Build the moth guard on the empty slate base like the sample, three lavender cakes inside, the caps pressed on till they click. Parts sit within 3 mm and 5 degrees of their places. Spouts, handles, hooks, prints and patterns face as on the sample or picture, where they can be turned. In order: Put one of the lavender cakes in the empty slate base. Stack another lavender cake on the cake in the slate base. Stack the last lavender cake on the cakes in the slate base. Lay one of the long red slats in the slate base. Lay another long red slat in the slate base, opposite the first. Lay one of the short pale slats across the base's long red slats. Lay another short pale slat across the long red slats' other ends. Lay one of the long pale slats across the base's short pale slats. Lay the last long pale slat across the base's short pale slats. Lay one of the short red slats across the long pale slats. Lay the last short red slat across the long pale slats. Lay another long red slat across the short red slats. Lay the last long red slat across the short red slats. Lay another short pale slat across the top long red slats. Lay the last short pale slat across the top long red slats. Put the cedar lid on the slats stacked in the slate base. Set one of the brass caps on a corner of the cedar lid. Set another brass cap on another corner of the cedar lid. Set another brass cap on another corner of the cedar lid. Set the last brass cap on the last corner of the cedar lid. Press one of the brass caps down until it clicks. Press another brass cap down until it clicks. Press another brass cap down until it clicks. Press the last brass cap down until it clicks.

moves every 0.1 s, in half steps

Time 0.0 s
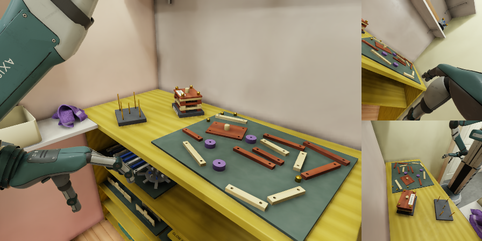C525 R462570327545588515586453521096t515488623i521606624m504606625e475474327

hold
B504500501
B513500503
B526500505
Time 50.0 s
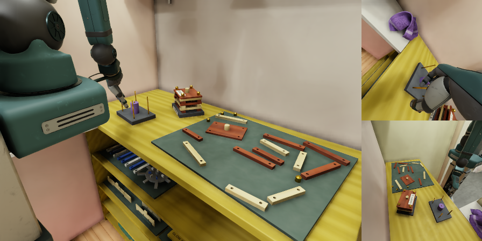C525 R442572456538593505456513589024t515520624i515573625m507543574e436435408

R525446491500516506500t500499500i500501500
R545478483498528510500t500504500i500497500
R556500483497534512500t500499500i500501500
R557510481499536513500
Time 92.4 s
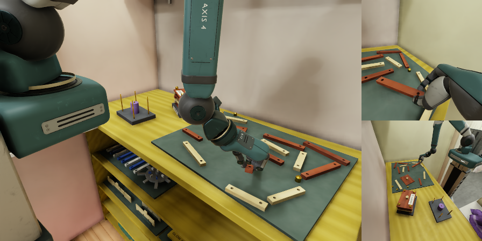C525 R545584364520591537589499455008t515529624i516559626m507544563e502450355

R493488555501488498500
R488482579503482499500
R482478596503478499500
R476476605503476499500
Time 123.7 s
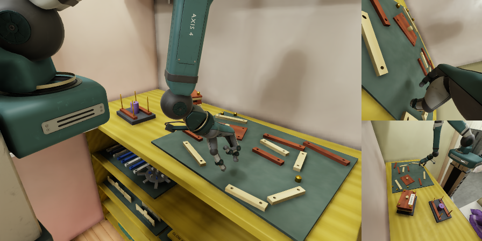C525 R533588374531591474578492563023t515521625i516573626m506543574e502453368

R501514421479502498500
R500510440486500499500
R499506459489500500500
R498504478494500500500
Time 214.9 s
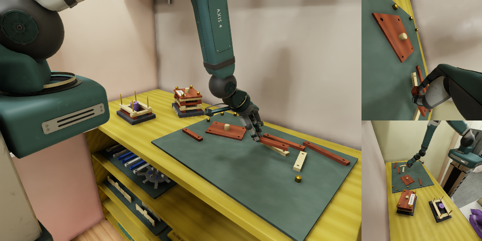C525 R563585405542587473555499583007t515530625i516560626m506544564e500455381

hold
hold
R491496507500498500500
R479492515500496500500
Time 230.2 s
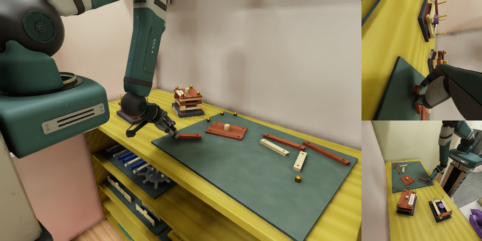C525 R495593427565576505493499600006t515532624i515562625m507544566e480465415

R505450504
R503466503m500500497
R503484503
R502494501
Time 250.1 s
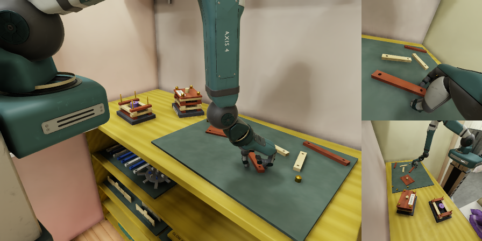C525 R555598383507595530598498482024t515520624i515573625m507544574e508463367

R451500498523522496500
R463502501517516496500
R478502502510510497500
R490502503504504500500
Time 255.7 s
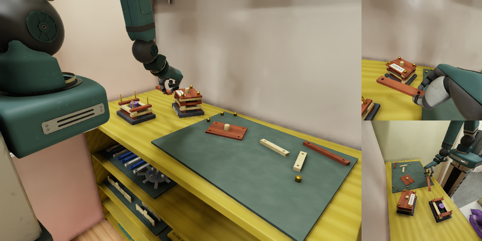C525 R486560456479586545591500543007t515531624i516561625m507544563e461432396

R429494588506478502500
R429498588505480504500
R429500588503480503500
R430502586503480503500
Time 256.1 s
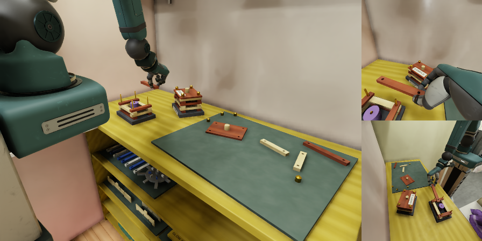C525 R471560474471585544583500556007t515531624i516561625m507544563e454434402

R436514576503484503500
R447528563503488503500
R468542537502492501500
R488548515
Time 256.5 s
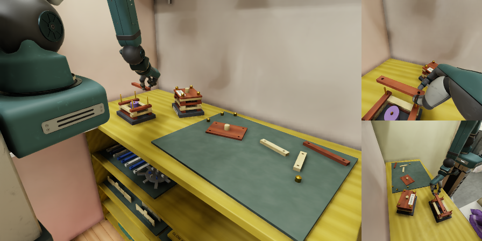C525 R461567485466584542578501562007t515531624i516561625m507544563e450441411

R497538501
R501524498
R500510500
hold
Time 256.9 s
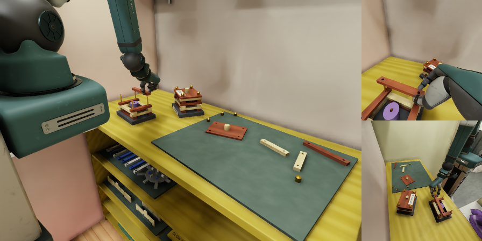C525 R461571485466584542578500562007t515531624i516561625m507544563e451445415

hold
R501500498
hold
hold
hold
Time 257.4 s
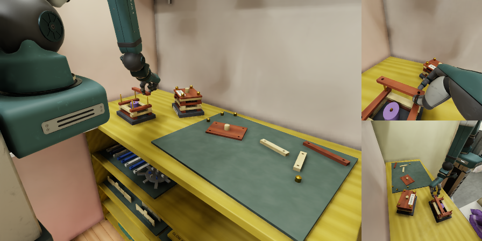C525 R461571485466584542578500562007t515531624i516561625m507544563e451445415

R500504500
R500508500
R500512500
R500514500503500499500
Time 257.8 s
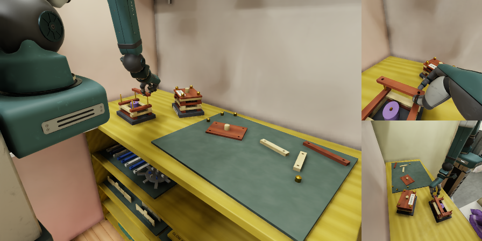C525 R461573485466584542578500562007t515531624i516561625m507544563e451446416

R500510500
R500506500500500500500
R500504500
Rt502508498m500501500
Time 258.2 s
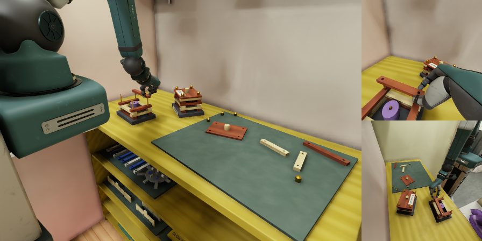C525 R461574485466584543578500562007t515531624i516561625m507544563e452448417

hold
hold
hold
R500504500
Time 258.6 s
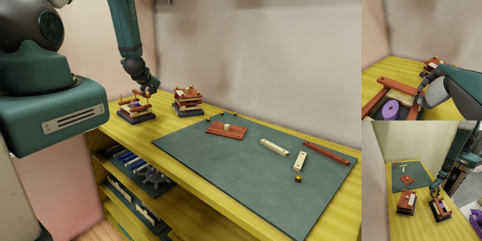C525 R461575485466584543578500562007t516531624i516561625m507545563e452448417

R500512500
R500522500
R499528502501498498500
R500532500
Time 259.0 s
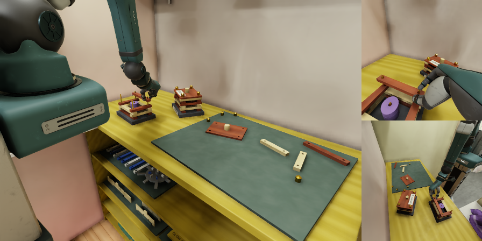C525 R461579485466584543578499563007t516531624i516561625m507545563e452451420

R502528501500500500500
R500522500
R500514500
hold
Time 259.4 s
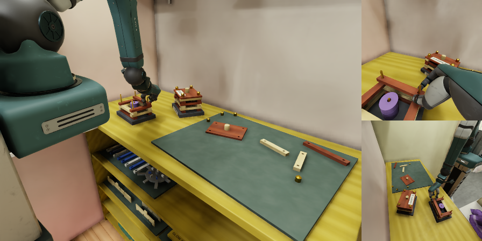C525 R461584485466584543578499563007t516531624i516561625m507545563e453456422

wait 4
Rt500504499i500496499
Rt500499500i500499500
Rt500498500i500502500
Rt500496500i500504500
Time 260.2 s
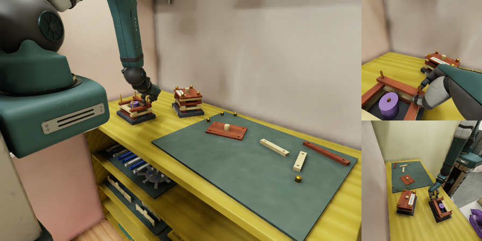C525 R461584485466584543578499563009t516529624i515562625m507545563e453456422

Rt500493500i500509500m500500502
Rm500498506
Rm500499506
Rm499500506
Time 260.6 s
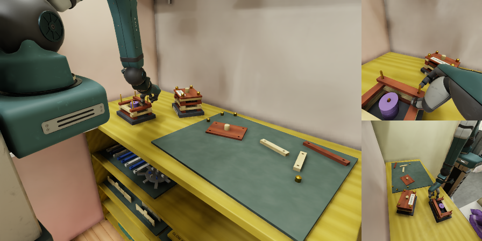C525 R461584485466584543578499563019t516523624i515570625m507544568e453456423

Rm499500506
hold
R501492496m500500502
R504478495m500500502
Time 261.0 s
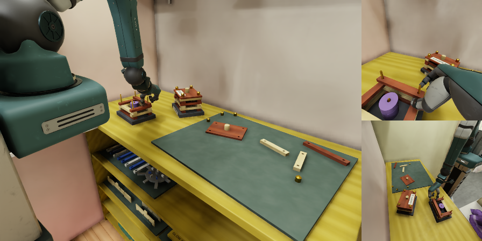C525 R461584485466584543578499563020t516523624i515571625m506544573e453455422

R508454490500502500500m500500501
R510432485500504500500
R526430478500506500500
R549450468501512498500
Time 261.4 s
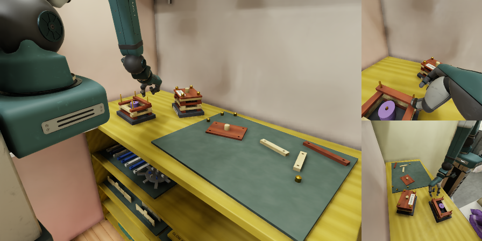C525 R465571482468584544580499560020t516522624i515571625m506543574e453445414

R570478459501516498500t500498500i500502500
R585502454501518496500
R592512452502520494500
R595516449502520494500
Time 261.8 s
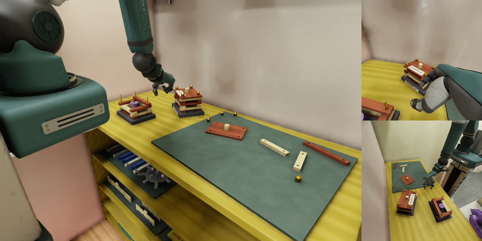C525 R481569473476584549587496550023t515521624i516573625m506544574e461443410

R598516448502522494500
R598516448501522496500
R598516448501522496500
R598516448500520494500
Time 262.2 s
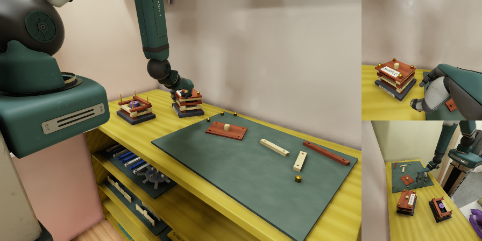C525 R502573464486584553593493535023t515521624i515573625m506544574e472446406

R598516448500520494500
R598516448500520494500
R596516447500520494500
R595514449500520494500
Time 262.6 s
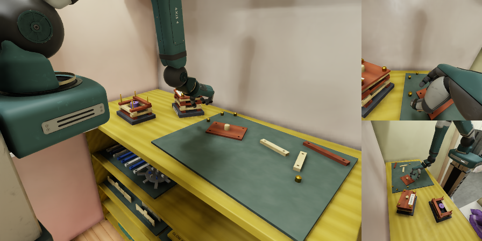C525 R523576454497584554597489521023t515521624i515573625m506544574e483451402

R597514450500518494500
R596516447500518496500
R596516447500518496500
R596516447500516494500
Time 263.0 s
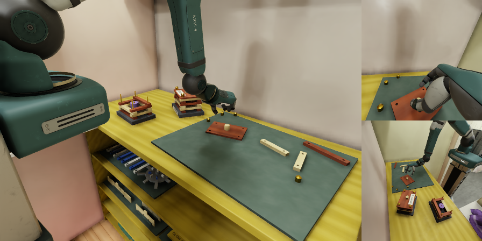C525 R543579444508584554599486508023t515521624i515573625m506544574e492456396

R596514447498516493500
R596514447498516495500
R595516449498514495500
R595516449498514493500
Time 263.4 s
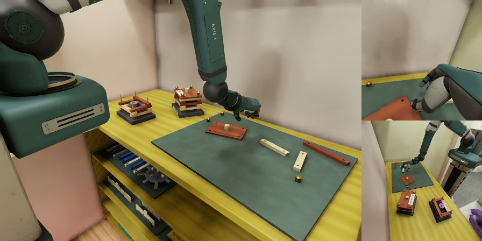C525 R564583434517584552598482498023t515521624i515573625m506544574e500463389

R595514449498514493500
R596514447498514493500
R594514447498512495500
R593514448498512495500
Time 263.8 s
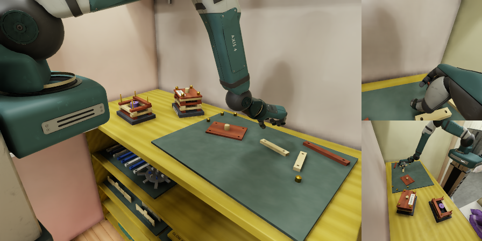C525 R585586424525583549597478489023t515521624i515573625m506544574e507472383

R595514449498512495500
R593516448498510495500
R585514454498510495500
R572512459500508496500
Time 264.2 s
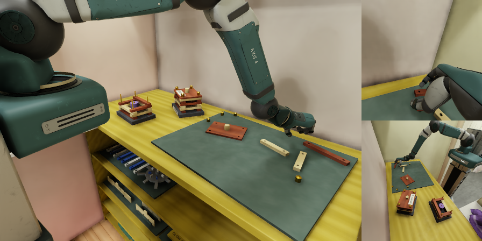C525 R605589415531583546595475482023t515521624i515573625m506544574e513482377

R555508468500506496500
R536504480
R518502488499502497500
R507500494
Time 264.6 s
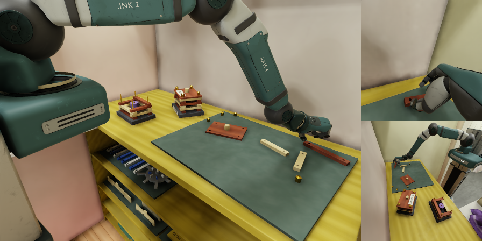C525 R613590411534583545594473479023t515521624i515573625m506544574e515488375

hold
hold
hold
hold
R498516499
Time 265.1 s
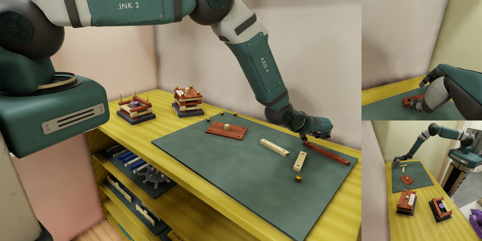C525 R614591410535582545594472479023t515521624i515573625m506544574e515488375

R499528497
R501530498
R502522501
R507514505
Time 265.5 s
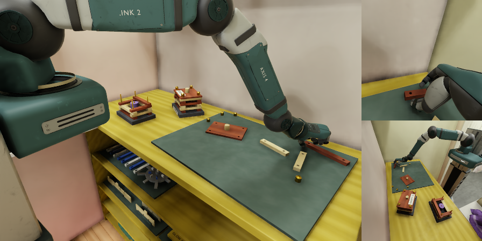C525 R614596410534583545594472479023t515521624i515573625m506544574e515494375

R518502509
R528500515
R538500519500498500500
R543500521
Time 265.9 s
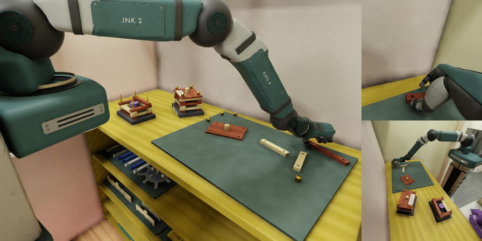C525 R620597414534583545594473480023t515521624i515573625m506544574e515500375

R543498517
R527494508
R509488499500500500500
R502468484498502506500
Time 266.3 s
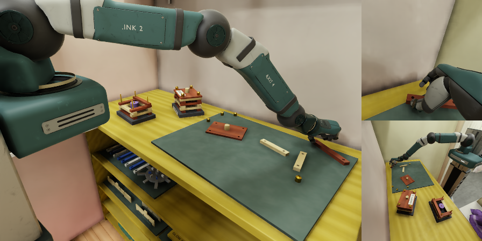C525 R625595415533583545594473480023t515521624i515573625m506544574e515505376

R503454465497504512500
R507468438496508522500
R510494420493512529500
R510504418493510529500
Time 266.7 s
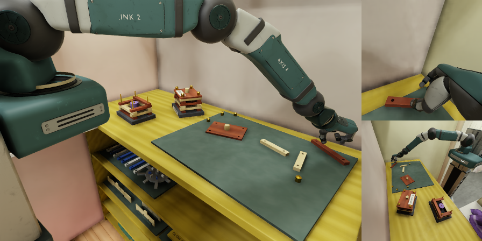C525 R626590404524588540596486475023t515521624i516573625m506544574e516497371

R508506430494508526500
R504504450497506518500
R503502469498504510500
R503500486
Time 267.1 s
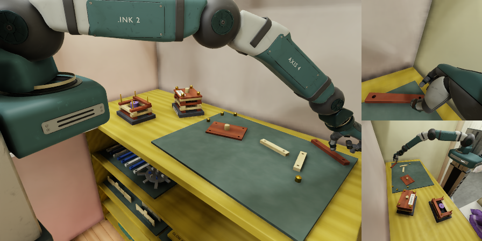C525 R627591393513592536596498471023t515521624i516573625m506544574e517499366

R502500494499500502500
hold
hold
hold
R499514502497498501500
